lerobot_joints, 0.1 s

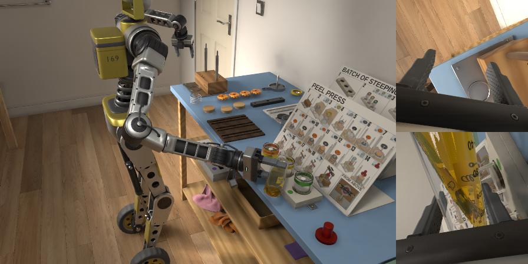R joints -38 42 22 93 -69 -36 -132, 330 -662 88, 70 -72 -1, 15 15 -98, 51. L joints 94 78 -99 128 -117 90 -77, 384 366 170, 26 32 -91, 78 -62 0, 72. Torso joints 470. Base. Camera -234 -1356 716, 33 81 -49, 93 -37 0
{"right_j1.pos": -38.0, "right_j2.pos": 42.4, "right_j3.pos": 21.8, "right_j4.pos": 92.5, "right_j5.pos": -69.4, "right_j6.pos": -36.1, "right_j7.pos": -132.2, "right_grip.pos": 46, "left_j1.pos": 93.7, "left_j2.pos": 77.6, "left_j3.pos": -99.3, "left_j4.pos": 128.1, "left_j5.pos": -116.5, "left_j6.pos": 90.4, "left_j7.pos": -76.8, "left_grip.pos": 66, "t1.pos": 470.1, "forward.pos": 0.0, "left.pos": 0.0, "turn_left.pos": 0.0}

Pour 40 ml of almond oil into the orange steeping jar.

{"right_j1.pos": -39.1, "right_j2.pos": 43.9, "right_j3.pos": 21.3, "right_j4.pos": 93.1, "right_j5.pos": -68.3, "right_j6.pos": -37.6, "right_j7.pos": -138.8, "right_grip.pos": 36, "left_j1.pos": 93.7, "left_j2.pos": 77.7, "left_j3.pos": -99.3, "left_j4.pos": 128.1, "left_j5.pos": -116.5, "left_j6.pos": 90.3, "left_j7.pos": -76.9, "left_grip.pos": 66, "t1.pos": 470.2, "forward.pos": 0.0, "left.pos": 0.0, "turn_left.pos": 0.0}
